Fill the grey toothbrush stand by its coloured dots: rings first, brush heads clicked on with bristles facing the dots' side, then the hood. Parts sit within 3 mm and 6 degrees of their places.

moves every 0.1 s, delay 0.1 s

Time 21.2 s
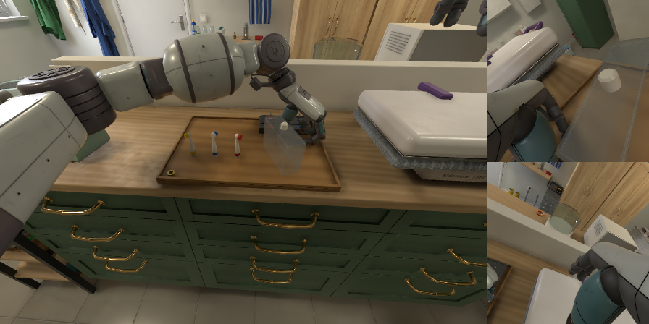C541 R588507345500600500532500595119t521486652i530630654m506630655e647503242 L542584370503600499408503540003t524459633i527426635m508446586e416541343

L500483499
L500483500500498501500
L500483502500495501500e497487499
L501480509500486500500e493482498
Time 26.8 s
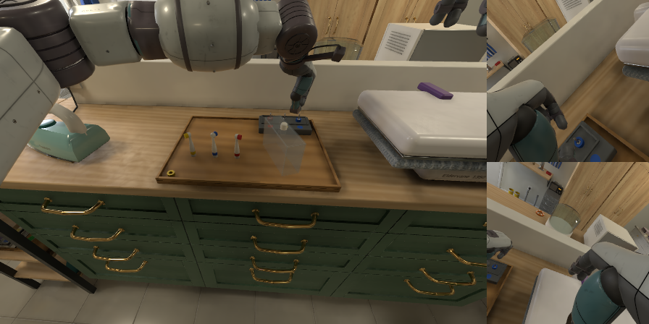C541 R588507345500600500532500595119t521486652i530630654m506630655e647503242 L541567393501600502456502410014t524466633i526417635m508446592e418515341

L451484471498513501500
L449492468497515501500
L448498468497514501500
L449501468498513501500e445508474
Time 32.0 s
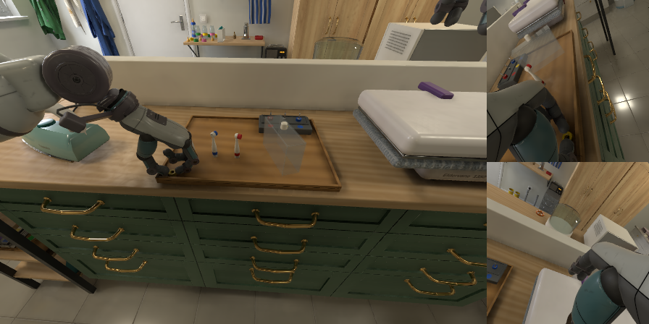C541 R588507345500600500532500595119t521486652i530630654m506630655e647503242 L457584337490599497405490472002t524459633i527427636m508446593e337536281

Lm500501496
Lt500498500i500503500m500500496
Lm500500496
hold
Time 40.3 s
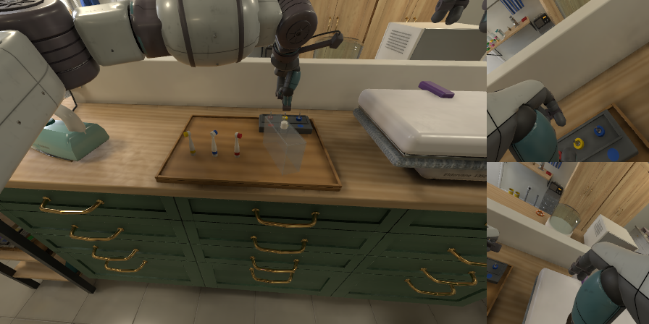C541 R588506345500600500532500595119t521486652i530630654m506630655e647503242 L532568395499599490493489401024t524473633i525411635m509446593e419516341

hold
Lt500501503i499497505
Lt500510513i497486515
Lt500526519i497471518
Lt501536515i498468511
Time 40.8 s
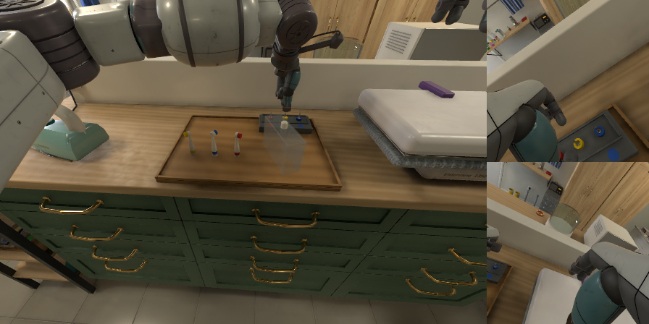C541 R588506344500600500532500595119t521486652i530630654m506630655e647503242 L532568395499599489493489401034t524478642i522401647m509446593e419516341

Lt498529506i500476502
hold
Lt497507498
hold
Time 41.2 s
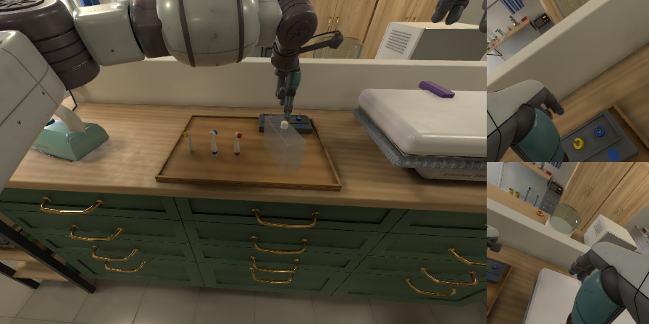C541 R588506344500600500532500595119t521486652i530630654m506630655e647503242 L532568395499599489493489401082t523511653i522372653m509446593e419516341

Li500499500
Lt500501500
hold
hold
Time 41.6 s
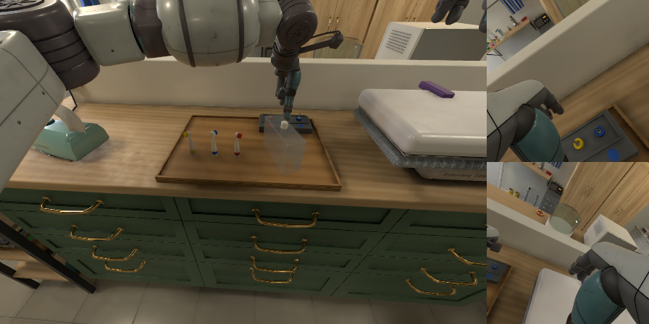C541 R588506344500600500532500595119t521486652i530630654m506630655e647503242 L532568395499599489493489401086t521515651i521370653m509446593e419516341

L500488500e500491498
L498476499t500498501i500502501e499487497
L488465493501504500500t500495502i500505502e486483493
L475465485501508500500t500492502i500508502
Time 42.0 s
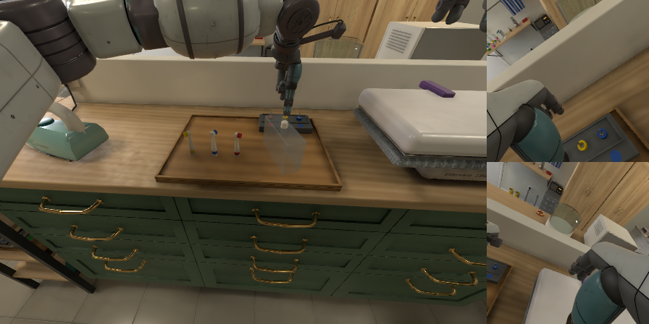C541 R588506344500600500532500595119t521486652i530630654m506630655e647503242 L531562395499599490493489401084t521513652i522371653m509446593e419513340

L461474478502514500500t500490501i500510501
L453485474502519499500t500488500i500510500
L448495473502519499500i500510500e434510476
L448498472502517499500i500510500e437511473
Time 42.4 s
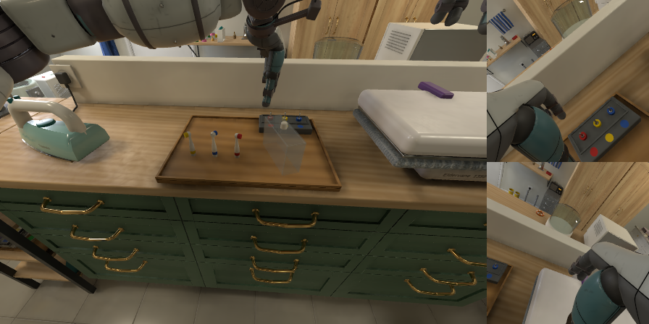C541 R588506345500600500532500595119t521486652i530630654m506630655e647503242 L516553386498600493472493404065t522500655i522384655m509446593e402512335

L449500471501515500500t500498498i500510500e439512470
L449500471501514500500t500495500i500511500e443514468
L448501471501514499500t500492500i500511500e445515464
L448500472500514499500t500489500i500511500e444516460
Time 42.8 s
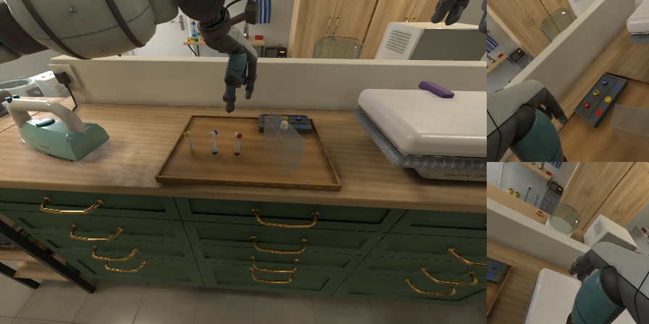C541 R588506345500600500532500595119t521486652i530630654m506630655e647503242 L495553375497600497453496412053t522495653i522397655m509446593e377516324

L448500472500515499500t499489500i500511500e447517457
L449500472501516499500t500489500i501511500e451519455
L450502472501517499500t500489500i501511500e454518452
L452503474500516499500t500490500i500505500
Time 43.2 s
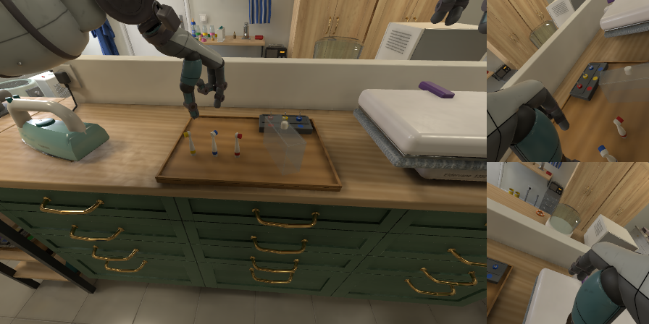C541 R588506345500600500532500595119t521486652i530630654m506630655e647503242 L475553363499600500435499424033t521482653i522411655m509446593e356523307

L462507479500512499500t500490500i500505500
L473510486t500490500
L487508493499502500500t500499500i500504500
L496503498t500496499i501507499m500500497
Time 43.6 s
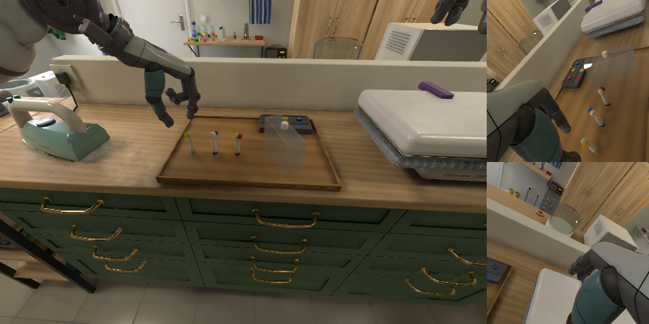C541 R588506345500600500532500595119t521486652i530630654m506630655e648503242 L461556356500600501425501433018t521470653i523417655m509446593e343530291

Lt500499500i500501500m500499500
Lt500499500
Lt500497500i500501500m500500501
L503503499i500498500m500500501
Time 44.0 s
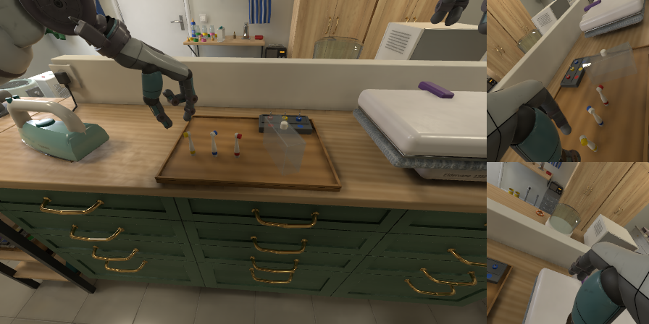C541 R588506345500600500532500595119t521486652i530630654m506630655e647503242 L461556356500600500425500434017t521469653i523419655m509445592e342530289

L509509498499501500500
L513514498t500499500
L510517499
L505518499
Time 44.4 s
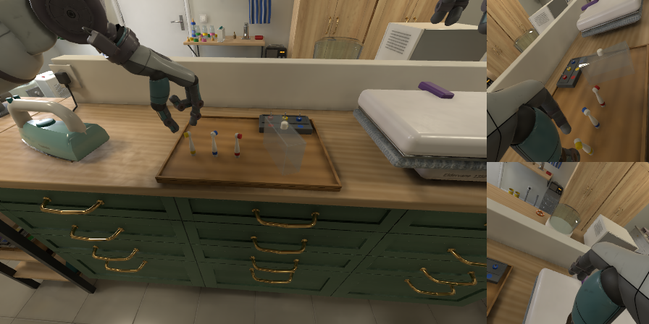C541 R588506345500600500532500595119t521486652i530630654m506630655e647503242 L464560355500600500425500434015t522466653i523418655m509445593e343530291

L501518499
L500513500
L500507500
hold
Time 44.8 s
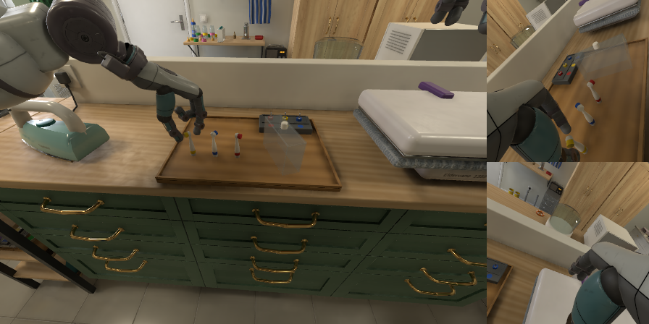C541 R588506345500600500532500595119t521486652i530630654m506630655e647503242 L465566355500600499425500434015t522466653i523418655m509445593e343532291

L500500500
Lt500497500i500503500
Lt500495500i500504500
Li500505500
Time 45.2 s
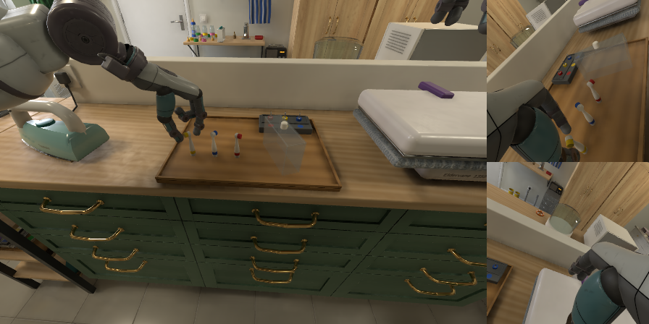C541 R588506345500600500532500595119t521486652i530630654m506630655e647503242 L465566355500600500425500434013t522465653i523419655m509445593e343532291

Lt500496500i501505500
Lt500496500i501505500
Li501505500
Lt499496500i500505500
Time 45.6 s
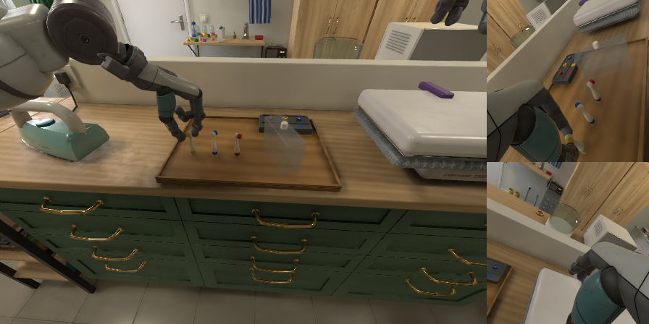C541 R588506345500600500532500595119t521486652i530630654m506630655e647503242 L465566355500600500425500434004t522460653i524425655m509445593e343532291

Lt499500500i500501500
Lt501493498i501507498m500500498
Lt502486495i502513495m500501496
Lt502481494i503518493
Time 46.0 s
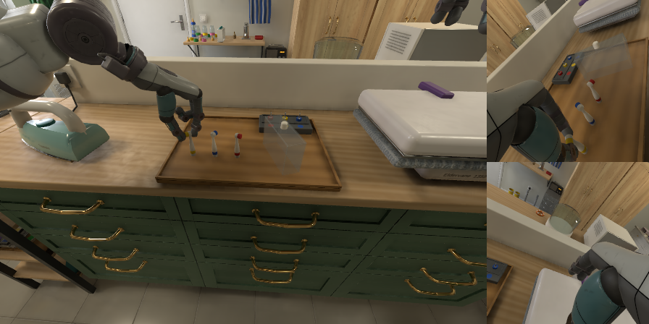C541 R588506345500600500532500595119t521486652i530630654m506630655e647503242 L465566355500600500425500434002t521459653i524427655m509445592e343532291

Lt502482494m500500496
Lt502481494i503518493m500500496
Lm500500496
Lm500500496
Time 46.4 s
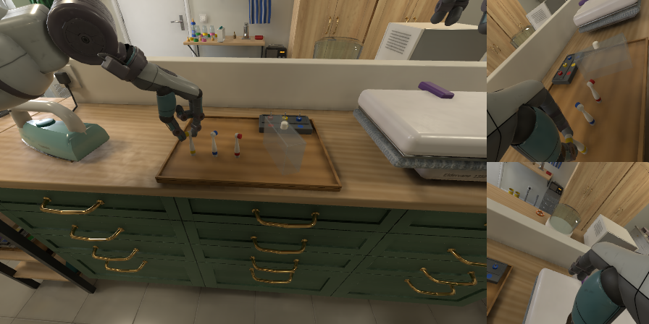C541 R588506345500600500532500595119t521486652i530630654m506630655e647503242 L465566355500600500425500434000t521457653i524428654m509446587e343532291

hold
Lm500500496
L500499500
L500492500t503481494m500500496
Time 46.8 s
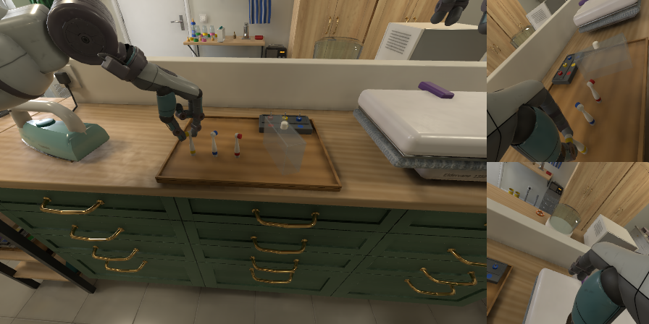C541 R588506345500600500532500595119t521486652i530630654m506630655e647503242 L465566355500600500425500434000t521457653i524428654m509446582e343532291

L501484501
L507479504500498500500
L515478508500495500500m500498499
L529481516500489500500e524482530
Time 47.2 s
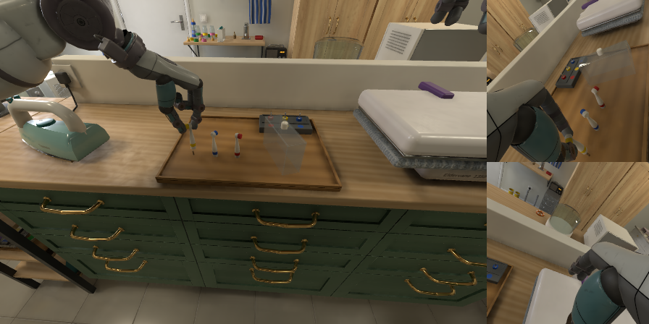C541 R588506345500600500532500595119t521486652i530630654m506630655e647503242 L466561355500600500425500434000t521457653i524428654m509446579e344531293

L541486523500483500500
L549490528500480501500
L552493528500479501500
L552494529501480500500
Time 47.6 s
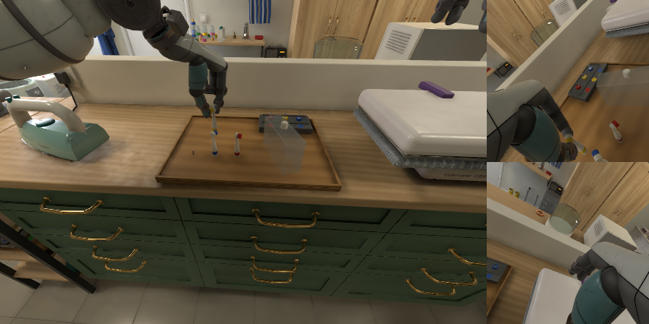C541 R588506345500600500532500595119t521486652i530630654m506630655e647503242 L482554365500600499443499418001t521457653i524428654m509444579e357523307

L551494529501481500500e556480541
L551494529501482500500e558479537
L552494529501482500500e561480534
L552495529501482500500e564484531
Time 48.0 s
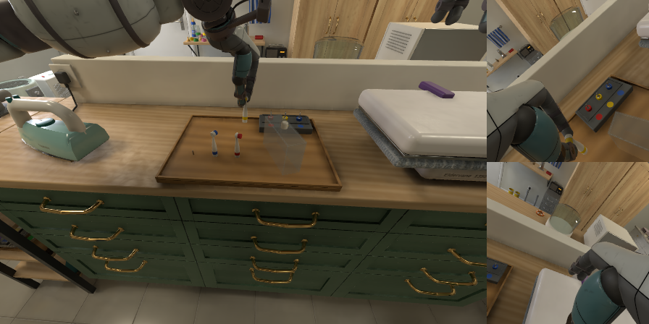C541 R588506345500600500532500595119t521486652i530630654m506630655e647503242 L500552375500600498463498407001t521457653i524428654m509444579e379515324

L551496529501480500500e565485527
L550498528501479500500e567485523
L548498527502479500500t504481494
L539503521502485501500
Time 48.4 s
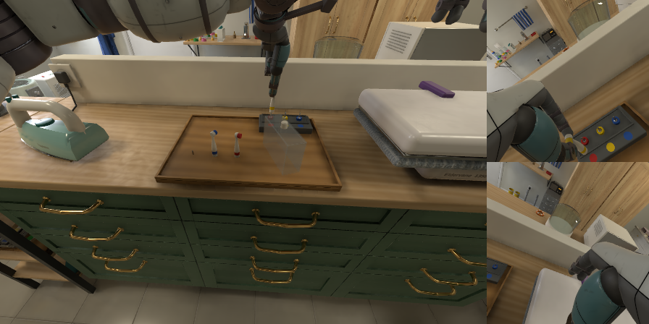C541 R588506345500600500532500595119t521486652i530630654m506630655e647503242 L523550388500600498493498400001t521457653i524428654m509444579e405509335

L527507515501492501500
L513506509501497500500
hold
hold
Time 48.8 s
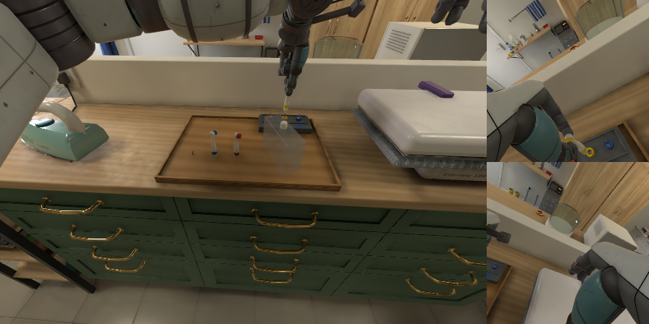C541 R588506345500600500532500595119t521486652i530630654m506630655e647503242 L532552393499600499504499400001t522457653i524428654m509444579e421508340

hold
hold
hold
L500501500
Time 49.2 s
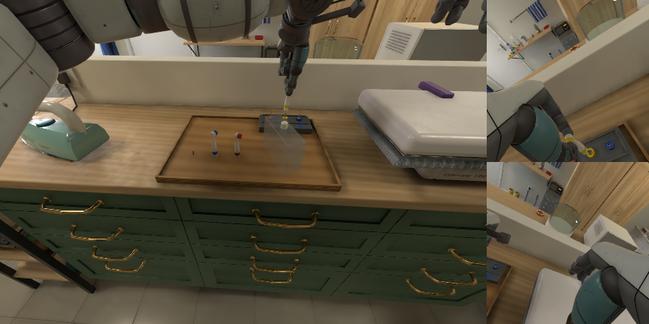C541 R588506345500600500532500595119t521486652i530630654m506630655e647503242 L532552394500600500504500400001t522457653i524428654m509444579e421508340

L501502500502499499500
L501504499504498499500
L501506499503498499500
L501506500
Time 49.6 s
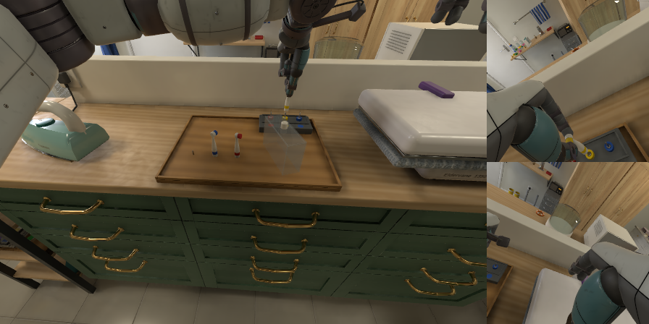C541 R588506345500600500532500595119t521486652i530630654m506630655e647503242 L533553393501600503506503400001t522457653i524428654m509444579e421508340

L500506501
L500506500
L500507500
L500506500
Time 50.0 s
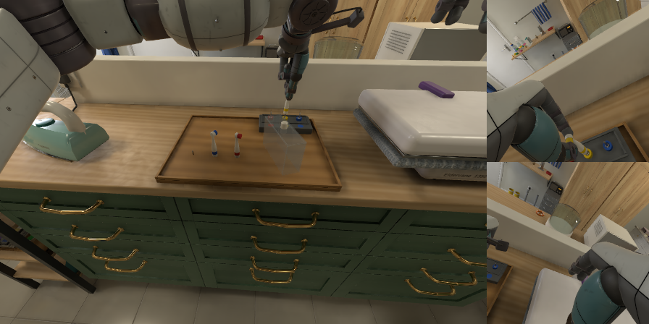C541 R588506345500600500532500595119t521486652i530630654m506630655e647503242 L533555393501600503506503400001t522457653i524428654m509444579e421510340

L500507500e500500500
L500508500
L500500501
L500500501
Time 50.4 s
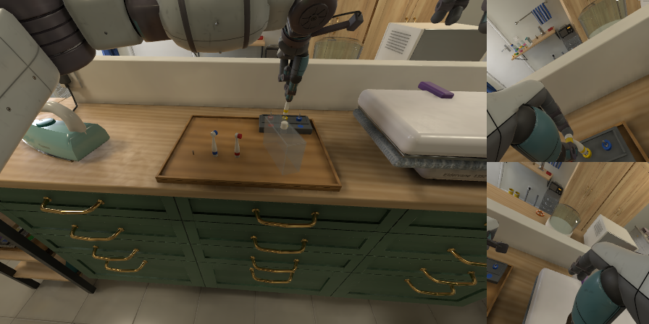C541 R588506345500600500532500595119t521486652i530630654m506630655e647503242 L533556394501600504506504400001t522457653i524428654m509444579e421510340

hold
hold
hold
hold
L499503500
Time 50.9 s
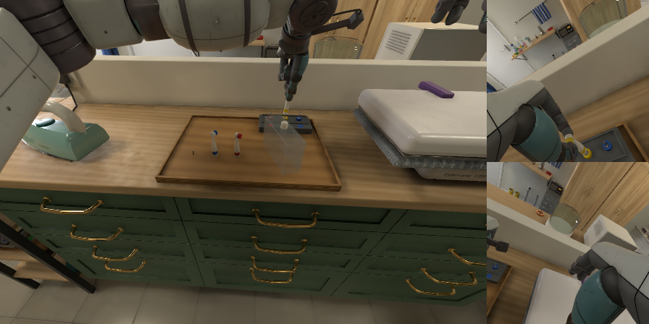C541 R588506345500600500532500595119t521486652i530630654m506630655e647503242 L533555394501600503506503400001t522457653i524428654m509444579e421509340

L499505500t504478493i503519493
L499508500t504478492i503520492
L500510500
L500511500t504478492
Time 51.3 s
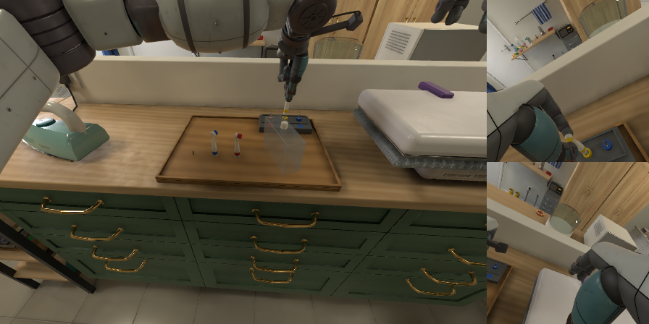C541 R588506345500600500532500595119t521486652i530630654m506630655e647503242 L533556394501600504506504400001t522457653i524428654m509444579e421510340

L500510501
hold
hold
hold
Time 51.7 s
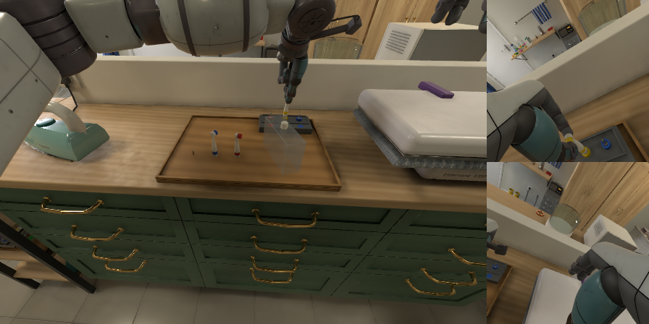C541 R588506345500600500532500595119t521486652i530630654m506630655e647503242 L533557394501600504506504400001t522457653i524428654m509444579e421511341

hold
L499504501500502501500
L499502501500503501500t503483495i503516495
L499501501500503500500t501494499i501505499
Lt500501500i500499500
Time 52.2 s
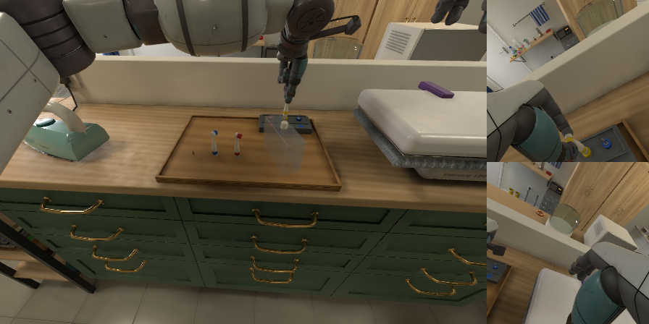C541 R588506345500600500532500595119t521486652i530630654m506630655e647503242 L533557394501600504504504400001t522457653i524428654m509444579e420511340

L499502501
Lt500501499
Li500500499
Lt500502500i499497500
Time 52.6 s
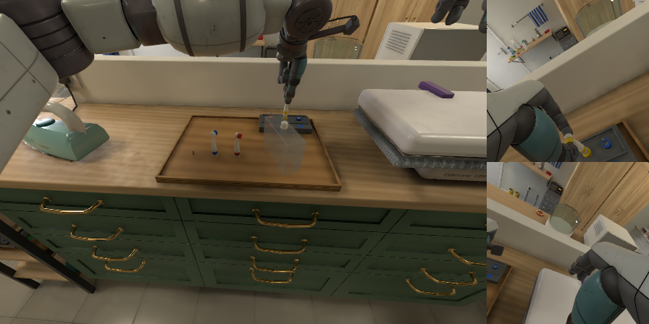C541 R588506345500600500532500595119t521486652i530630654m506630655e647503242 L533558394501600504503504400004t522459653i524426655m509444579e419511340

Lt500503500i499496500
L500500500500499500500
L501499500500496500500t500505500i499495500m500502504
L503498499500491501500t500508500i499492500m500501504
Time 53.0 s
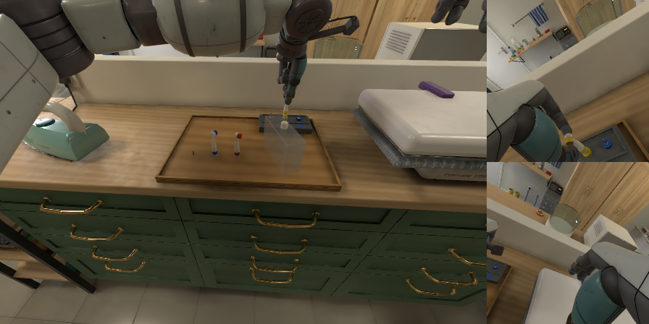C541 R588506345500600500532500595119t521486652i530630654m506630655e647503242 L533558394501600504503504400008t522462653i524423654m509444579e419511340

L506497499500485501500t500511500i499489500m500501509
L508499499500479501500t500512500i499488500m500500505
L509501499501475501500t500512500i499488500e536493503
L509504498501473501500t500512501i499488500m500500506e539492502
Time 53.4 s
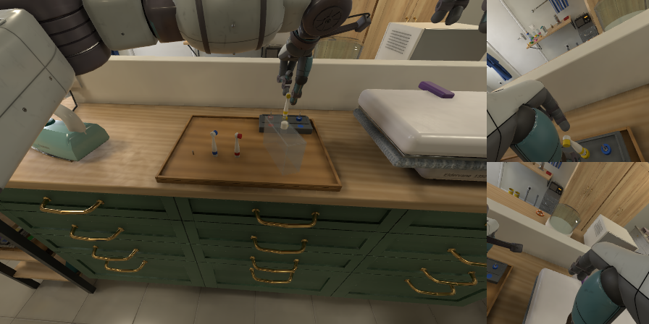C541 R588506345500600500532500595119t521486652i530630654m506630655e647503242 L534557394500600504522504403024t521473653i522412654m509445587e427510341

L509506498500475501500e538486499
L507508499500479501500e534480496
L505509500500486502500e526481495
L502509500501492501500e514487496
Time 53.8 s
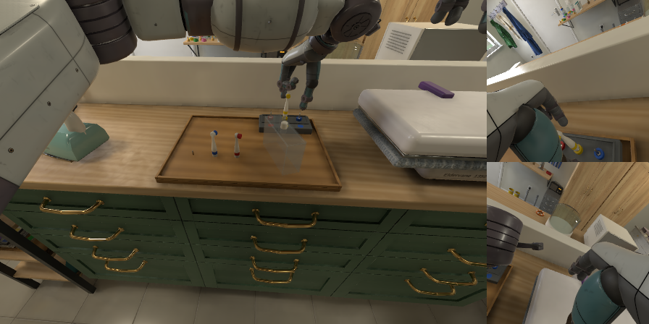C541 R588506345500600500532500595119t521486652i530630654m506630655e647503242 L537560393498600504556505417042t521484654i521400654m509445592e441505341

L500510500
L500509500500499500500
L499510501
L499512501
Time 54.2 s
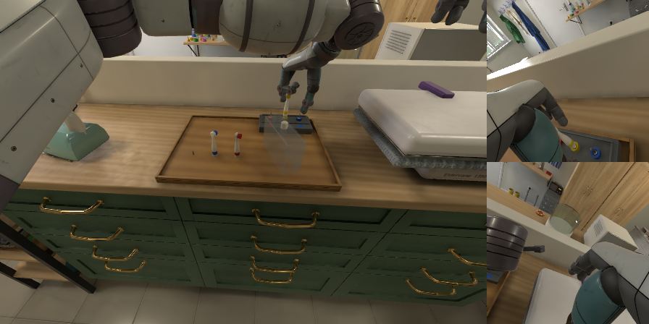C541 R588506345500600500532500595119t521486652i530630654m506630655e647503242 L538563393497600505559506420042t521485654i521400654m509446591e445502340

L499516502
L499519503m499500504
L499521503m499499505
L499523503
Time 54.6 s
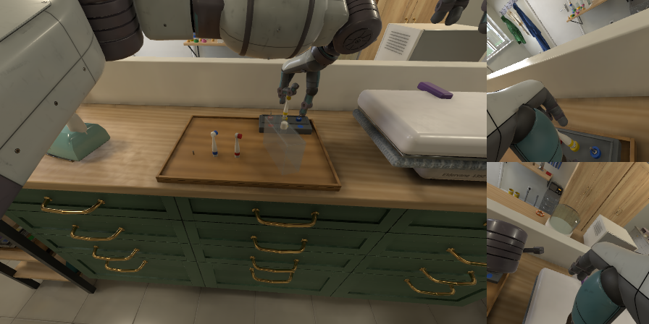C541 R588506345500600500532500595119t521486652i530630654m506630655e647503243 L538564394496600505559507420042t521485654i521400654m509446588e445504341

L500519503
Lm500500509
hold
Lm500500510
Lm500499509
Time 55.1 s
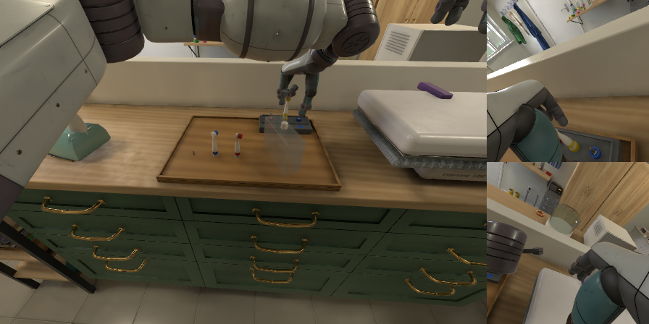C541 R588506345500600500532500595119t521486652i530630654m506630655e648503243 L537565394496600506559507420041t522485654i521400654m509447588e445504342

L501513501m500498510
L502501500m500498511e498497499
L502490500m499498511e500490497
L501479501m499498508
L495471494500499499500t500497500i500503500m500500498
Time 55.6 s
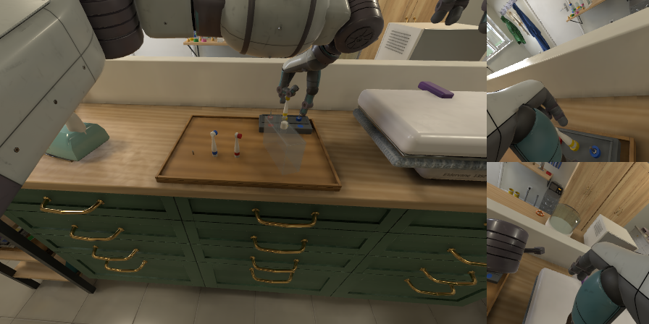C541 R588506345500600500532500595119t521486652i530630654m506630655e647503242 L538563393496600505559506420042t522485654i521400654m509446597e445502340

L486469483500496499500t500493499i500507500m500501494
L475476471499491499500t500490499i501510500e481479492
L466487463498483499500t500489500i501511500m500500497e479471488
L461496458498478499500t500490500i501511500e479465484
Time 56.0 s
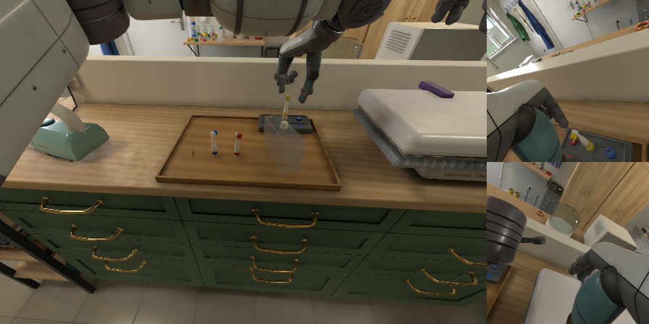C541 R588506345500600500532500595119t521486652i530630654m506630655e647503242 L533552387497600504564505423033t522479653i522406655m508446594e441496338

L460501455498479499500t500491500i500504500e475475487
L460502454498482499500t500498500i500504500e472485490
L459503455498482500500t500498500i500503500e472482487
L459504456498481500500t500501500i500501500e473482486
